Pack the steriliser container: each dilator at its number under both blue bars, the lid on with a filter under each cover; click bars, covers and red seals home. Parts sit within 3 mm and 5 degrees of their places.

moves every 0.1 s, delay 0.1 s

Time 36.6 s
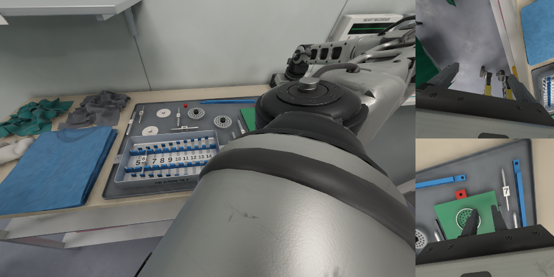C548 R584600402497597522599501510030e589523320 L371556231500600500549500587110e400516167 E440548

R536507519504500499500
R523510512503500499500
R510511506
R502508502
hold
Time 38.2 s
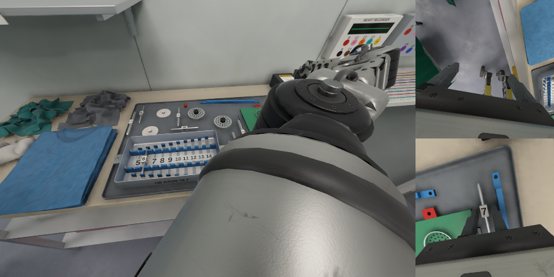C548 R597614409497596527599500510030e583535328 L371556231500600500549500587110e400516167 E440548

R500500500500500500484
R500500500
hold
hold
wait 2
R500493500
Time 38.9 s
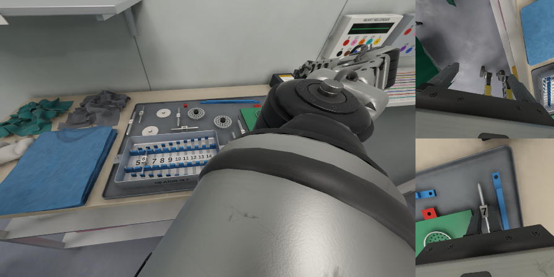C548 R597614409497596527599500510015e583535328 L371556231500600500549500587110e400516167 E440548

R499485500
R497472498e509488490
R492463495
R478469487
R462482479
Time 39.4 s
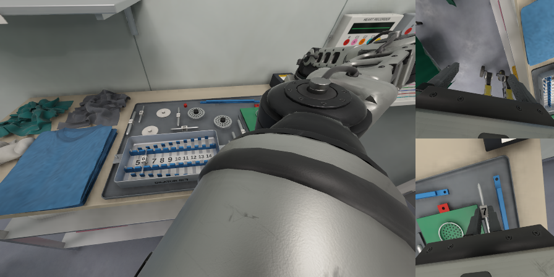C548 R596603408497596527599500510015e586529324 L371556231500600500549500587110e400516167 E440548

R453492474
R450497472e507481484
R450500472e504485488
R450501473e501486493
R450501472e499487496
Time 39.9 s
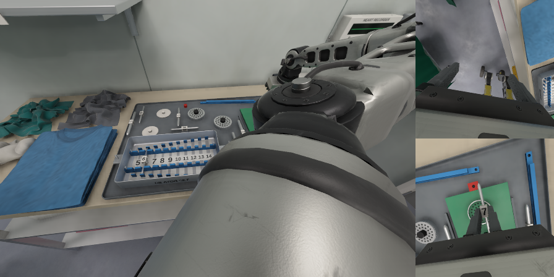C548 R570598393498596528599499510015e591517315 L371556231500600500549500587110e400516167 E440548

R450501472e497489500
R451501472e496493504
R451500473e495496507
R451500473e493498511
R451501472e493504514
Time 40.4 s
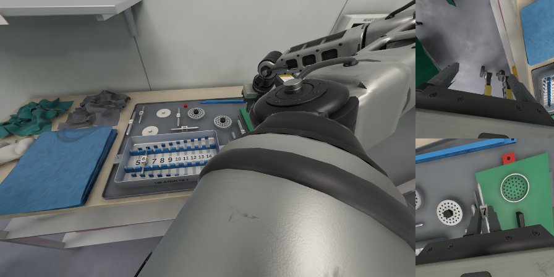C548 R543598378497596528599500511015e589512316 L371556231500600500549500587110e400516167 E440548

R450500472
R450500473
R451500473
R451500473
R451500472
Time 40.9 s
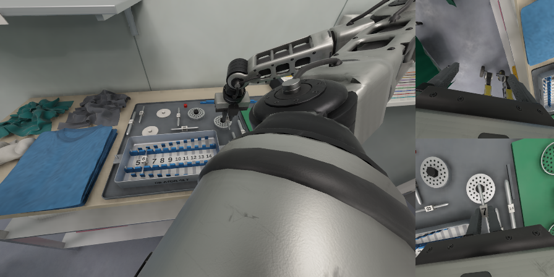C548 R517598363497596528599500511015e583516326 L371556231500600500549500587110e400516167 E440548

R451501472500499500500
R451501472
R451500473
R451500473
R451500473
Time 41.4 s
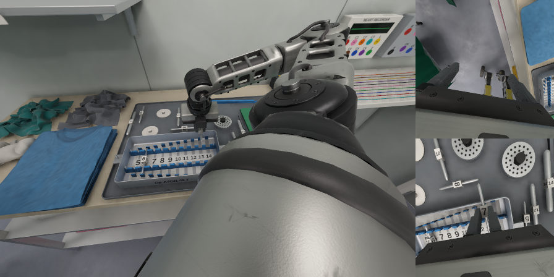C548 R490598348497596528599500511015e564528344 L371556231500600500549500587110e400516167 E440548

R451500472
R451500472e438523514
R451500472
R452500473500499501500
R456504474
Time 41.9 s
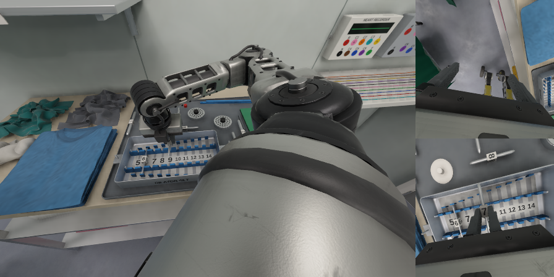C548 R467598334497596528599500511015e532542353 L371556231500600500549500587110e400516167 E440548

R462508478
R476512487
R490514494
R498509499
R500503500
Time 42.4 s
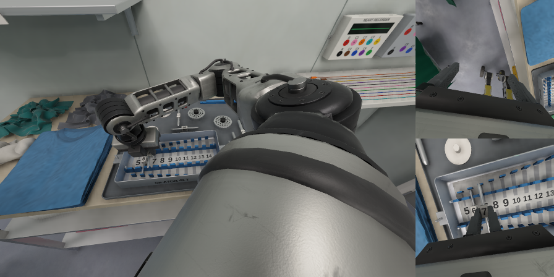C548 R451603325497596528599500512015e512550351 L371556231500600500549500587110e400516167 E440548

hold
hold
R501505500
R501511500
R500514500
R500514500
